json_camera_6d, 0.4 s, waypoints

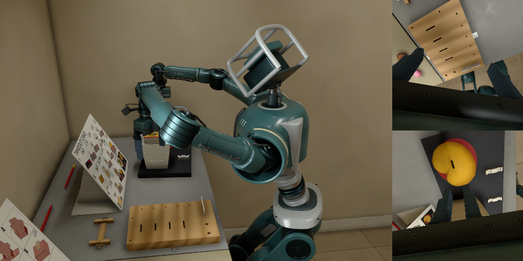R -180 -101 1874, 2 93 38, 100 -2 0, 20. L -154 64 1285, 3 92 39, 54 -34 77, 110. Base. Camera 836, -2 -92 -38
{"right": {"position": [-0.180, -0.101, 1.874], "rotation": [-0.005, -0.378, 0.926, 1.000, -0.016, -0.001], "gripper": 0.020}, "left": {"position": [-0.154, 0.064, 1.285], "rotation": [-0.842, -0.189, 0.506, 0.539, -0.339, 0.771], "gripper": 0.110}, "base": [0.000, 0.000, 0.000]}

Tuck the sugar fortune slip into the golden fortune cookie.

{"right": {"position": [-0.145, -0.104, 1.759], "rotation": [-0.024, -0.383, 0.924, 0.999, -0.029, 0.014], "gripper": 0.020}, "left": {"position": [-0.154, 0.064, 1.285], "rotation": [-0.842, -0.189, 0.506, 0.539, -0.339, 0.771], "gripper": 0.110}, "base": [0.000, 0.000, 0.000]}
